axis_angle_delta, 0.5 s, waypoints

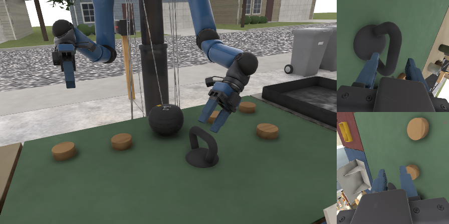R 559 -253 227, 68 22 -70, -63 -32 -71, 28. L 688 196 112, 42 -57 -70, 32 -64 70, 54. Camera 1301 73 424, -92 0 -40, 2 100 -4

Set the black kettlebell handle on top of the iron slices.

right position: 0.0 0.0 0.0
left position: 1.6 -2.2 -2.6
